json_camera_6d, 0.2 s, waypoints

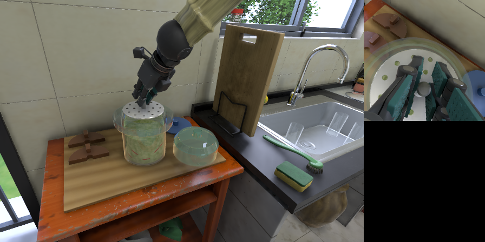R -126 -78 628, -48 46 74, 69 -32 65, 15. Camera 463, 7 -87 -50
{"arm": {"position": [-0.126, -0.078, 0.628], "rotation": [-0.540, -0.825, 0.165, 0.690, -0.322, 0.648], "gripper": 0.015}}

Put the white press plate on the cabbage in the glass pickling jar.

{"arm": {"position": [-0.127, -0.063, 0.636], "rotation": [-0.541, -0.825, 0.164, 0.689, -0.322, 0.649], "gripper": 0.000}}
